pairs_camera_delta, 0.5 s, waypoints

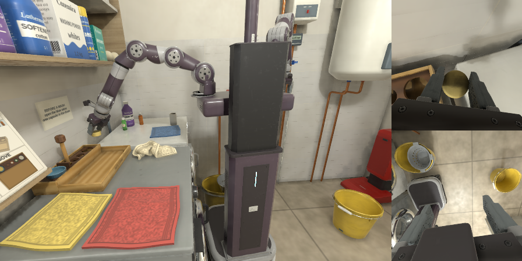R 619 -259 1255, 4 94 34, 99 -9 12, 94. L -552 0 955, -55 66 51, 41 -33 85, 45. Base. Camera 416, -4 -94 -34

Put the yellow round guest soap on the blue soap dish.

R: position x=+0 y=+0 z=+0 | L: position x=+64 y=+66 z=-174 rotation rx=-1.1 ry=-21.0 rz=-7.9 grip=-10 | base forward=+0 left=+0 turn_left=+0.0
